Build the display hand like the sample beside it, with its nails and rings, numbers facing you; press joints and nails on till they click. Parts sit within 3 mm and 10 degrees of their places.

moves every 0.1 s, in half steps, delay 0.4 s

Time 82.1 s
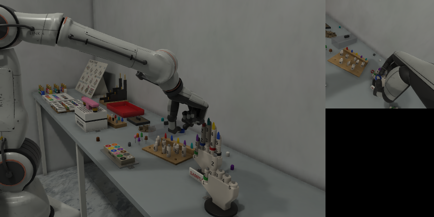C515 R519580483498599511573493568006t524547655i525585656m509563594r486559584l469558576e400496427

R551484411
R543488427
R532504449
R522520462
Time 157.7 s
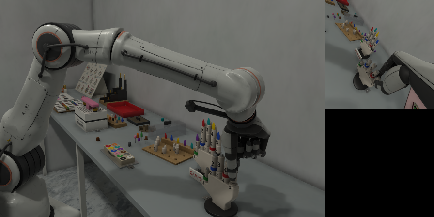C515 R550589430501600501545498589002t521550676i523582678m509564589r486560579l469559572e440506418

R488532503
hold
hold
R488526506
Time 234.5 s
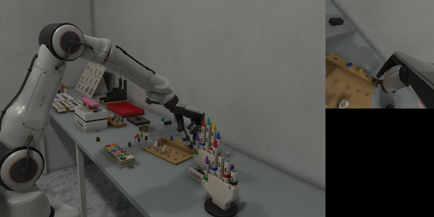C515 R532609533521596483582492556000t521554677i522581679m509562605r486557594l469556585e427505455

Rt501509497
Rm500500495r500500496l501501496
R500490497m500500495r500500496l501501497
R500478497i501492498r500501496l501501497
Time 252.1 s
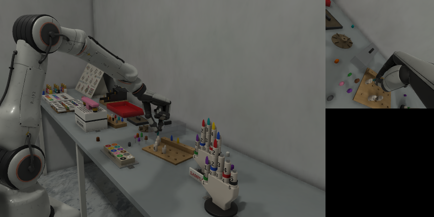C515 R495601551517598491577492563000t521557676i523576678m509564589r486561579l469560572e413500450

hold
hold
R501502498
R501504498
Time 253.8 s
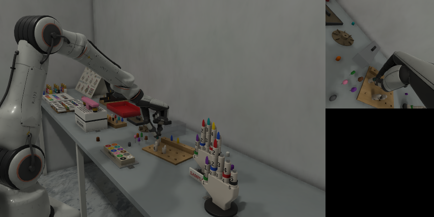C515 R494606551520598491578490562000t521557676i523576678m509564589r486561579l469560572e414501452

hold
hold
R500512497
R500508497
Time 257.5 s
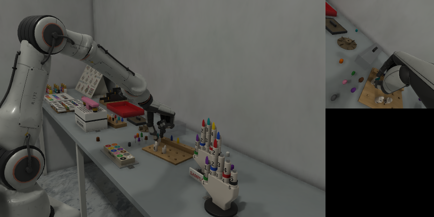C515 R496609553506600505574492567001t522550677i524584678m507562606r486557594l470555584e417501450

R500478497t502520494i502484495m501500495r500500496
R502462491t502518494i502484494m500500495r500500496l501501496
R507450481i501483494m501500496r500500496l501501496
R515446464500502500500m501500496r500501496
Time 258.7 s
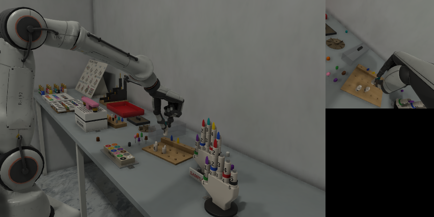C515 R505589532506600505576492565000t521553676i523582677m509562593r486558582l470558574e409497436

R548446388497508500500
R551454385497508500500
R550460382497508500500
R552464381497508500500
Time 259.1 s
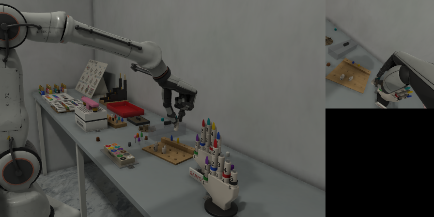C515 R514575508506600506579492561000t521553676i523582677m510564590r486560580l469559572e402496428

R552466381497508500500
R550468382497506500500
R549468384497506500500
R546470391497506500500
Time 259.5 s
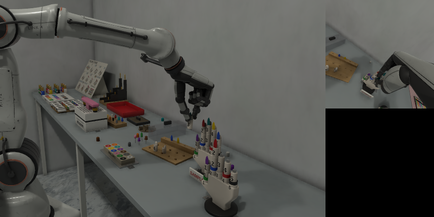C515 R525565483506600506582492557000t521553676i523582677m510564589r486560579l469560572e399496427

R541478401497506500500
R535494418
R526512440497504500500
R517526458
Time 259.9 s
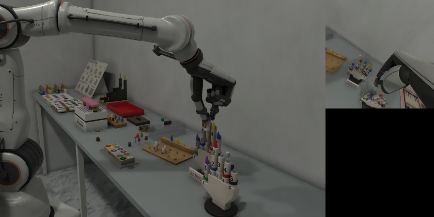C515 R536557458506600505584492553000t521553676i523582677m510564589r486560579l469560572e403496427

R507530478
R502526491
R500514497
hold
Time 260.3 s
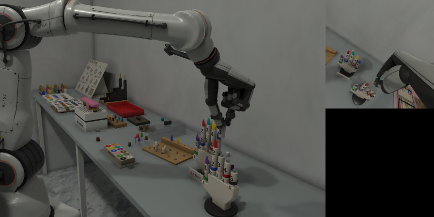C515 R543557442506600505586493551000t521553676i523582677m510564589r486560579l469560572e410497426

R499498502
hold
R497502500501502498500
R492510497505504496500
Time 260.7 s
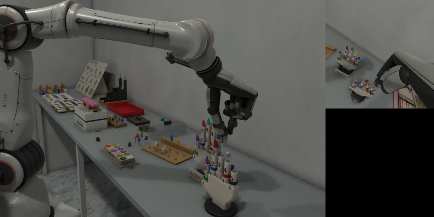C515 R544562440506600504586493551000t521553676i523582677m510564589r486560579l469560572e412497426

R491518495508506496500t502516494r499501500
R492522497
R496520499
R499514502
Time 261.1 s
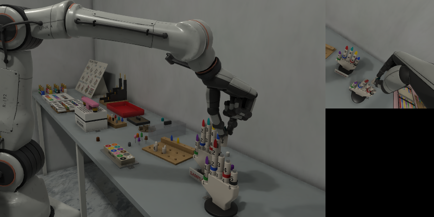C515 R544563440507600505586492550000t521553676i523582677m510564589r486560579l469560572e411497426

R499510502
R499508502
R498506499
R498506499
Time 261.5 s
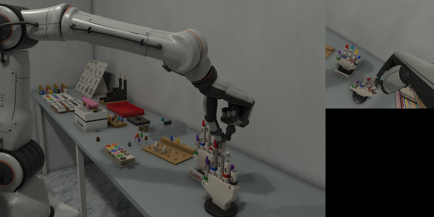C515 R543567439508599508587489548000t521553675i523582677m510564589r485561579l469560572e409496426

R497508500
hold
hold
R499508502
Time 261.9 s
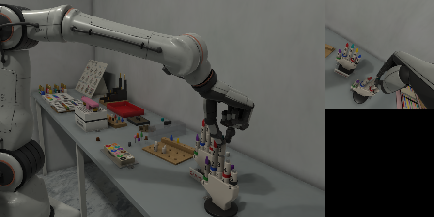C515 R543569439508599508587489548000t521553675i523582677m510564589r485561579l469560572e410496426

R499512502
R497516500
R497518500
R497522500
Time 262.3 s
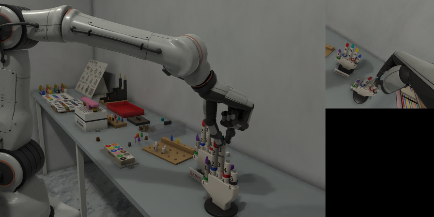C515 R543569440509599508587489548000t521553675i523582677m510564589r485561579l469560572e409496426

R497524500
R496526499
R497528500
R497524500
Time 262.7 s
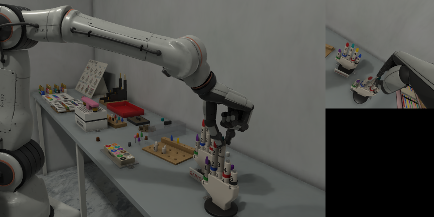C515 R543570440509599508587488548000t520554675i523582677m510564589r485561579l469560572e409496426

R497522500499500502500
R497516500
R500510500
R500504500
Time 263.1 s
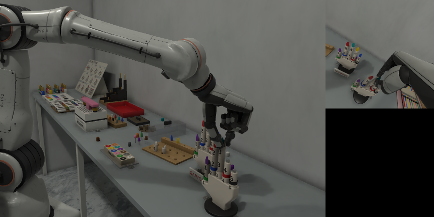C515 R543571440509599508587488548000t521554675i523582677m510564589r485561580l469560572e409496426

R500500500
R500498500
hold
hold
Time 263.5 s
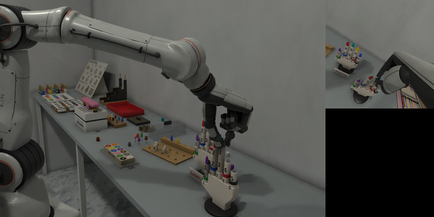C515 R543571440509599508587488548000t521553675i523582677m510564589r485561580l469560572e409496426

hold
R497500500
R498500503
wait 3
Rt501509498i501492498
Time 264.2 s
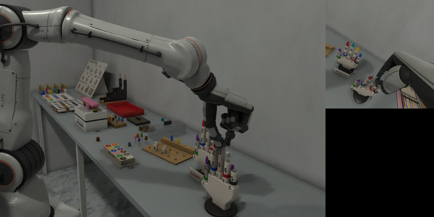C515 R543571440509599507587489548000t521553675i523582677m510564589r485561580l469560572e409496426

Rt501500500i500499500
Rt500499500i500501500
Rt500499500i500501500
Rt500499500i500502500
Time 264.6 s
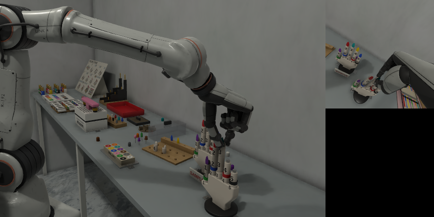C515 R543571440509599507587489548000t521553675i523582677m510564589r485561580l469560572e409496426

Rt500498500i499503500
Rt500497499i499503499
hold
Rt501497500m500500503r500499502l500499502
Rt501497501i500501501m500499507r501496505l501498505
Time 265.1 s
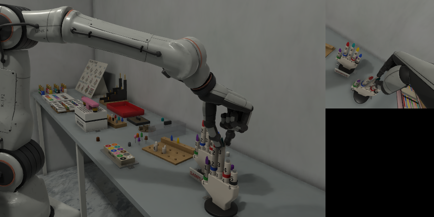C515 R542571440509599507587489548002t520551676i523584678m510564589r485561580l469560572e409496426

Rt501497501i500501501m500496508r501497509l501496506
Ri500501501m499499509r500500506l501499505
Rt500498501m499501506r500500504l500500505
Rm499502505r500500503l500501504
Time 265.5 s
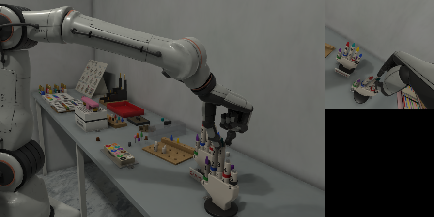C515 R542571440509599507587489548006t520548675i522587677m510564590r485561580l468559573e409496426

Rm500500503r500500503
R498490499m500500503r500500503l501500502
R498474499m500500503r500500503
R499454502t500506500i500495500r500499503l501498502
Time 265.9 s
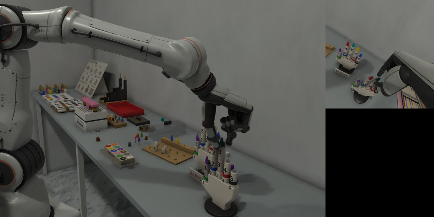C515 R542571440509599507587489548009t521545676i522589678m509562600r486558588l469557580e409496426

R498440506
R496434515t501502500i500499500
R492444529t501510497i501490497m500500498r500500498l500500498
R488464549498498499500t500501500i500499500m500499500r499500500l501500500
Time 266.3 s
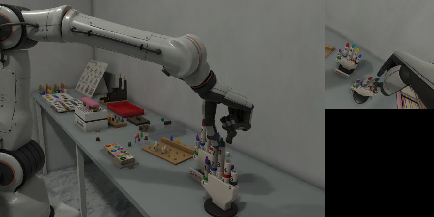C515 R543568440509599507587489548011t521544677i522589678m509562604r486558592l469557583e409496426

R484484566496498499500m500500501
R481498584494498498500m500500501r500500501l500500501
R475510604494496495500
R470516621494496495500
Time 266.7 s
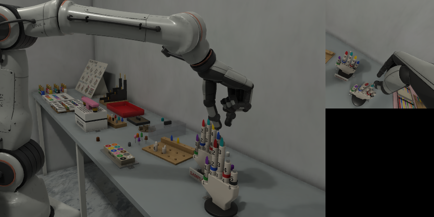C515 R542557442509599507587489547004t521548677i522585678m509562605r486557594l470555585e407496426

R467516628491496495500
R468516630491496495500
R468516630492494494500
R468524630492494494500
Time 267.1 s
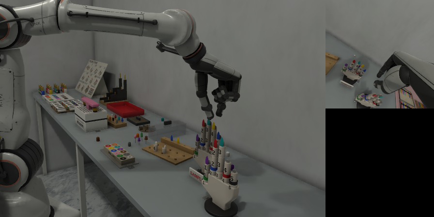C515 R538555461510599503586490550002t521550677i522584678m509562606r486557594l470555585e403496427

R468534627492494494500
R470546621494496495500
R472558615494496495500
R474570609495496496500
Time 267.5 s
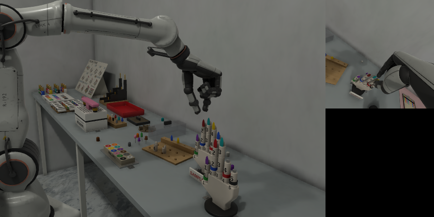C515 R531559488514599496584491553002t521550677i522584678m509562606r486557594l469555585e403496428

R475580602495496496500
R474586596497496498500
R476584590497496498500
R480576581497498498500
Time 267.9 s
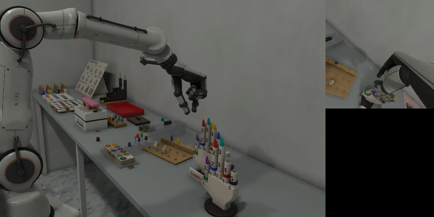C515 R525568515518598489582492556002t521550677i522584678m509562606r486557594l470555585e410497435

R484562566498498499500
R490550543
R495538519
R498524503
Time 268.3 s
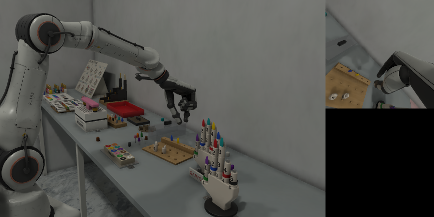C515 R521584534520597485581493558002t521550677i522584678m509562606r486557594l470555585e418500448

R500508497
hold
hold
hold
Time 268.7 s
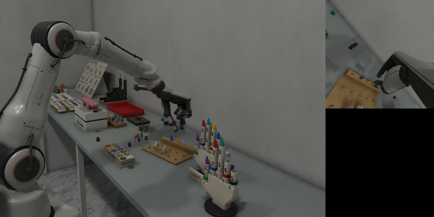C515 R518598548521596483580493559002t521550677i522584678m509562606r486557594l470555585e422504457

hold
hold
R501498496
hold
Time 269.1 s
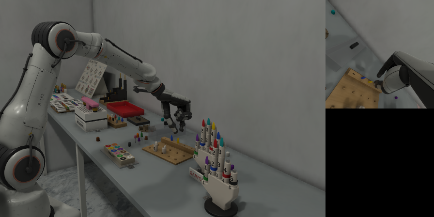C515 R517599548521596484580493559002t521550677i522584678m509562606r486557594l470555585e422504457

hold
hold
R498508499498504499500
R498518499500508497500
R498524499501510498500
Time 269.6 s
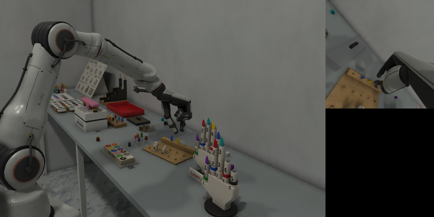C515 R518599548521596484580493559002t521550677i522584678m509562606r486557594l470555585e422504457

R500524497500508500500
R498524499
R498524499
R498520499
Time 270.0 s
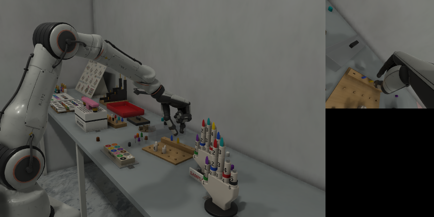C515 R518602548521596483582492556002t521550677i522584678m509562606r486557594l470555585e422505458

R500512497
hold
hold
hold
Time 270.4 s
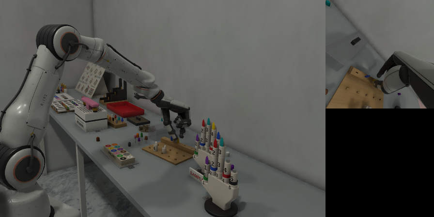C515 R518608548520596482584492554002t521550677i522584678m509562606r486557594l470555585e424506460

Rt500506500i500495500
hold
Rt500506500i501495500
Rt500505500i501495500
Rt500504500i501495500
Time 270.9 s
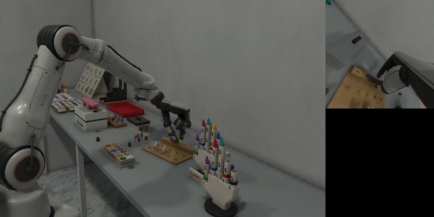C515 R518609547520596482584492554001t521550677i522584678m509562606r486557594l470555585e424506461

Rt500502499i500498499
Rt501505498i501495498m500500498r500500498l501500498
Rt501509496i501492496m500499495r500500496l501501496
Rr500500496
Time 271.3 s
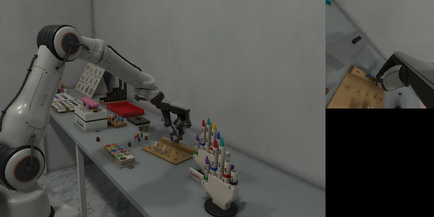C515 R518609547520596482584492554000t521556677i523578679m509562605r486557594l470555585e424506461

R498492499i501492497m500500495r500500496l501501496
R498480499m500500495r500500496l501501496
R497464498r500500496
R489452494m500500496r500501496l500501497
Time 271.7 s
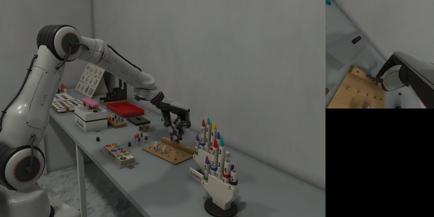C515 R518609547520596482584492554000t522557676i523577678m509561602r486557591l470556582e424506461

R476454489m500500496r500501496l500501497
R461462482500498500500
R446472476500496500500m500500496r499501497l500501497
R433478469499496502500
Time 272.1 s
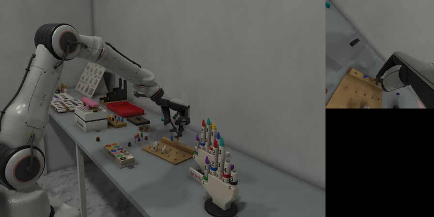C515 R517603547521596482584492554000t522558676i523577678m509561597r486557586l470557577e423505459

R432484467499496502500m500501497r499502498l500501498
R438488472499496502500
R450500476499496502500m500502498r500502498
R462516481
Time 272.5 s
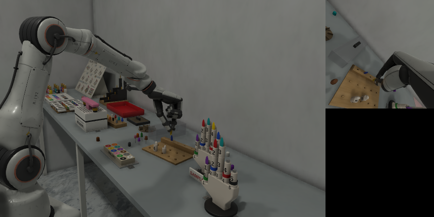C515 R507596543521596483583491556000t522557676i523577678m509562592r486558582l469559574e416501452

R475526486
R486528495
R494520498
R498510499
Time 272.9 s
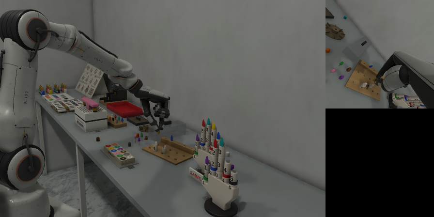C515 R495595538522596484581491558000t522557676i523577678m509564589r486560580l469559572e409498442

hold
hold
hold
R498506493502498497500
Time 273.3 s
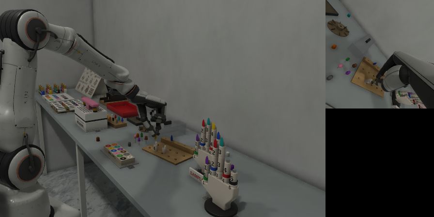C515 R492600537522596483581492558000t522557676i523577678m509564589r486560580l469559572e408498442

R495512491508498493500
R495516494506498495500
R498514496
R500512497
R500508497
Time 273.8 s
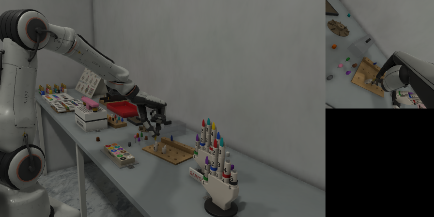C515 R492601536522596484581491559000t522557676i523577678m509564589r486560580l469559572e408497442

R500506500
R500506500
R498506499
R500504497
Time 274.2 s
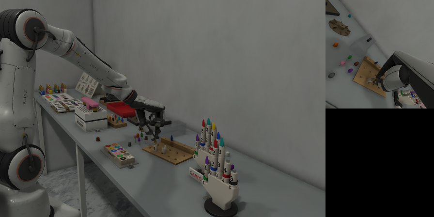C515 R492604536525596487580488559000t522557676i523577678m509564589r486560580l469559572e408497441

hold
hold
hold
R500496497
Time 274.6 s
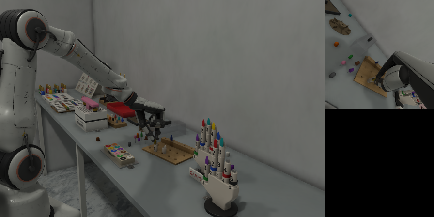C515 R492605536525596487580488559000t521558676i523577678m509564589r486560580l469559572e408497442

R500490497
R501480498
R503474500
R501482498
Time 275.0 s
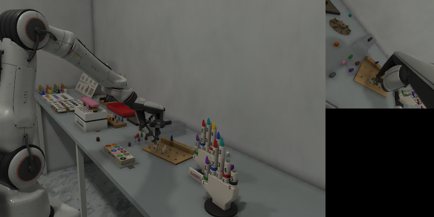C515 R492605536525596487580487559000t521558676i523577678m509564589r486560580l469559572e408498442

hold
hold
R500498500
hold
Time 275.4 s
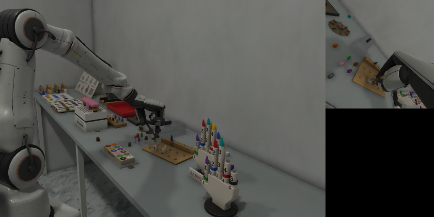C515 R492602536525596487580488559000t521558676i523577678m509564589r486560580l469559572e407497440

R500506497501500498500
R500516497
R498516499503500500500
R498512499
R500508497
R501506498
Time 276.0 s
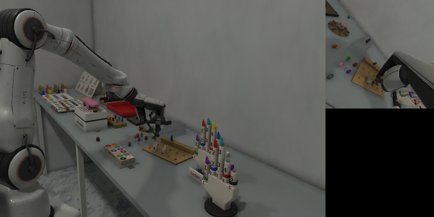C515 R492602536525596487580487559000t521558676i523577678m509564589r486560580l469559572e407497440

R501504498
R500504497
R498502499
hold
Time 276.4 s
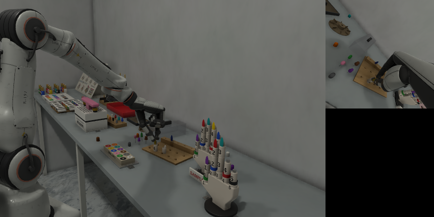C515 R492605536525596488580486559000t521558676i523577678m509564589r486560580l469559572e408497441

hold
hold
R501504498
R501508498
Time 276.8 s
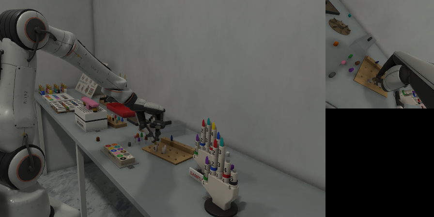C515 R492606536525596488580486559000t521558676i523577678m509564589r486560580l469559572e408497442

R500510497
R500512497
R500516497
R500516497
